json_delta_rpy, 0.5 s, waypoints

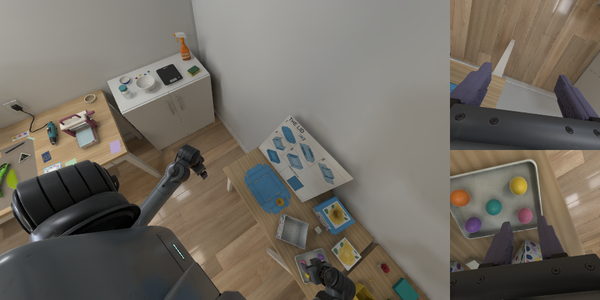R 329 -388 69, 0 0 -100, -86 52 0, 37. L 258 296 181, 0 0 -100, 0 100 0, 94. Base. Camera 202 42 936, 28 28 -92, 71 -71 0

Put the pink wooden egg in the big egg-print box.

{"right": {"position": {"x": 0.8, "y": -1.7, "z": -43.9}, "rotation": {"roll": -0.1, "pitch": -0.2, "yaw": -0.1}}, "left": {"position": {"x": 0.2, "y": 0.3, "z": 0.1}}, "base": {"forward": 0.0, "left": -0.1, "turn_left": 0.0}}
